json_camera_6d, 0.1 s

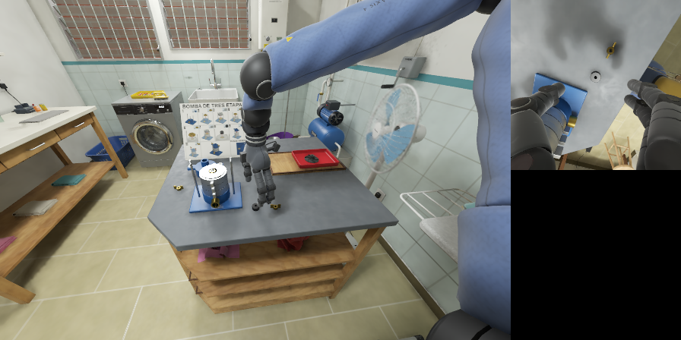R 2 63 596, 0 81 59, 44 53 -73, 108, tips 0 -66 176, 15 64 178, -15 64 178. Base. Head -12 36. Camera 507, 0 -81 -58
{"arm": {"position": [0.002, 0.063, 0.596], "rotation": [0.900, -0.257, 0.353, 0.437, 0.527, -0.729], "gripper": 0.108, "thumb": [0.000, -0.066, 0.176], "index": [0.015, 0.064, 0.178], "middle": [-0.015, 0.064, 0.178]}, "base": [0.000, 0.000, 0.000], "head": [-0.201, 0.620]}

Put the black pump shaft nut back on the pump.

{"arm": {"position": [0.002, 0.070, 0.601], "rotation": [0.900, -0.256, 0.353, 0.436, 0.530, -0.728], "gripper": 0.109, "thumb": [0.000, -0.066, 0.176], "index": [0.015, 0.065, 0.178], "middle": [-0.015, 0.065, 0.178]}, "base": [0.000, 0.000, 0.000], "head": [-0.199, 0.620]}
